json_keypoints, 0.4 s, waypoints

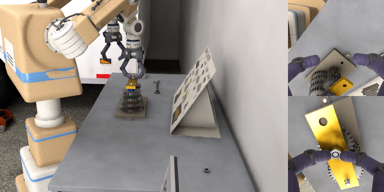R 375 -69 133, -1 0 -100, 55 -84 0, 12, tips 0 -15 129, 0 13 130. L 362 96 180, 0 -1 -100, 99 17 -1, 48, tips 0 33 130, 0 -32 131. Base. Camera -274 -1220 562, 49 79 -36, 85 -52 1
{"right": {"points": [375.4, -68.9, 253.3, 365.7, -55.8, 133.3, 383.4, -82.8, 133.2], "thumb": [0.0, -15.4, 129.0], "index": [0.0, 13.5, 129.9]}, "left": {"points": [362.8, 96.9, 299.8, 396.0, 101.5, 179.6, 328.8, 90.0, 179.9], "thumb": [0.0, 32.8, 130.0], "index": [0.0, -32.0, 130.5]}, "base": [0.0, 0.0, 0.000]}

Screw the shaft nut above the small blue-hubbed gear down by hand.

{"right": {"points": [374.9, -69.6, 252.4, 377.9, -60.0, 132.4, 371.3, -78.9, 132.4], "thumb": [0.0, -10.4, 127.2], "index": [0.0, 5.5, 126.9]}, "left": {"points": [362.6, 96.6, 299.9, 395.6, 101.3, 179.7, 328.6, 89.8, 180.1], "index": [0.0, -31.9, 130.5]}, "base": [0.0, -0.1, 0.001]}
